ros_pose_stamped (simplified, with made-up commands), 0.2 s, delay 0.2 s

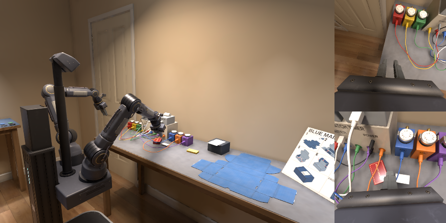R 624 -177 79, 55 16 -82, 27 -96 0, 0. L 443 329 205, 47 7 -88, 16 -99 0, 19. Base. Camera -435 -1155 560, 74 64 -20, 65 -76 1
right_pose: {position: {x: 0.6240, y: -0.1774, z: 0.0788}, orientation: {x: -0.945, y: -0.132, z: -0.297, w: 0.043}}
right_gripper: {position: 0.0000}
left_pose: {position: {x: 0.4432, y: 0.3290, z: 0.2050}, orientation: {x: -0.967, y: -0.076, z: -0.242, w: 0.018}}
left_gripper: {position: 0.0185}
base: {forward: 0.0000, left: 0.0000, turn_left: 0.000}

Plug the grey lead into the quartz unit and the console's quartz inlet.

right_pose: {position: {x: 0.6259, y: -0.1773, z: 0.0631}, orientation: {x: -0.945, y: -0.132, z: -0.297, w: 0.043}}
left_pose: {position: {x: 0.4431, y: 0.3289, z: 0.2051}, orientation: {x: -0.967, y: -0.076, z: -0.242, w: 0.018}}
